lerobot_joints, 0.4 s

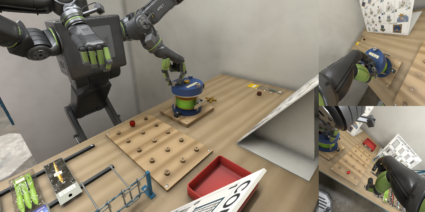R joints 137 44 -109 132 -93 73 -97, 385 -122 233, 0 0 -100, 100 8 0, 13, tips 18 27 106, 18 67 108, 6 43 74, -10 40 66, -22 39 60. L joints 120 16 -117 104 90 -96 139, 465 110 148, 1 0 -100, -51 -86 -1, 15, tips 15 -31 125, 24 -61 126, 6 -62 126, -10 -40 66, -21 -39 59. Torso joints 358. Base. Camera 920 -343 408, -67 55 -49, 66 75 -7
{"right_j1.pos": 136.5, "right_j2.pos": 44.4, "right_j3.pos": -109.3, "right_j4.pos": 132.1, "right_j5.pos": -93.0, "right_j6.pos": 73.2, "right_j7.pos": -96.8, "right_grip.pos": 14, "right_thumb_x.pos": 17.7, "right_thumb_y.pos": 26.8, "right_thumb_z.pos": 106.4, "right_index_x.pos": 17.5, "right_index_y.pos": 67.2, "right_index_z.pos": 108.1, "right_middle_x.pos": 6.4, "right_middle_y.pos": 43.4, "right_middle_z.pos": 74.0, "right_ring_x.pos": -10.0, "right_ring_y.pos": 40.3, "right_ring_z.pos": 66.1, "right_little_x.pos": -21.6, "right_little_y.pos": 38.7, "right_little_z.pos": 59.7, "left_j1.pos": 120.4, "left_j2.pos": 16.2, "left_j3.pos": -116.9, "left_j4.pos": 104.4, "left_j5.pos": 90.2, "left_j6.pos": -95.6, "left_j7.pos": 139.2, "left_grip.pos": 16, "left_thumb_x.pos": 15.1, "left_thumb_y.pos": -31.2, "left_thumb_z.pos": 124.7, "left_index_x.pos": 23.6, "left_index_y.pos": -61.3, "left_index_z.pos": 125.8, "left_middle_x.pos": 6.2, "left_middle_y.pos": -61.6, "left_middle_z.pos": 125.9, "left_ring_x.pos": -9.7, "left_ring_y.pos": -40.4, "left_ring_z.pos": 65.8, "left_little_x.pos": -21.4, "left_little_y.pos": -39.4, "left_little_z.pos": 59.1, "t1.pos": 357.8, "forward.pos": 0.0, "left.pos": 0.0, "turn_left.pos": 0.0}

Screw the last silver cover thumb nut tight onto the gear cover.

{"right_j1.pos": 136.6, "right_j2.pos": 44.4, "right_j3.pos": -109.3, "right_j4.pos": 132.1, "right_j5.pos": -93.0, "right_j6.pos": 73.2, "right_j7.pos": -96.8, "right_grip.pos": 14, "right_thumb_x.pos": 17.6, "right_thumb_y.pos": 26.1, "right_thumb_z.pos": 106.5, "right_index_x.pos": 17.2, "right_index_y.pos": 67.7, "right_index_z.pos": 108.0, "right_middle_x.pos": 6.4, "right_middle_y.pos": 43.7, "right_middle_z.pos": 73.6, "right_ring_x.pos": -10.0, "right_ring_y.pos": 40.2, "right_ring_z.pos": 65.8, "right_little_x.pos": -21.2, "right_little_y.pos": 38.8, "right_little_z.pos": 59.0, "left_j1.pos": 121.3, "left_j2.pos": 21.6, "left_j3.pos": -116.5, "left_j4.pos": 111.8, "left_j5.pos": 81.5, "left_j6.pos": -88.9, "left_j7.pos": 126.5, "left_grip.pos": 0, "left_thumb_x.pos": 16.1, "left_thumb_y.pos": -42.6, "left_thumb_z.pos": 121.5, "left_index_x.pos": 22.8, "left_index_y.pos": -54.6, "left_index_z.pos": 124.0, "left_middle_x.pos": 6.2, "left_middle_y.pos": -55.3, "left_middle_z.pos": 123.5, "left_ring_x.pos": -9.7, "left_ring_y.pos": -40.4, "left_ring_z.pos": 63.8, "left_little_x.pos": -21.4, "left_little_y.pos": -39.4, "left_little_z.pos": 57.1, "t1.pos": 357.8, "forward.pos": 0.0, "left.pos": 0.1, "turn_left.pos": 0.0}
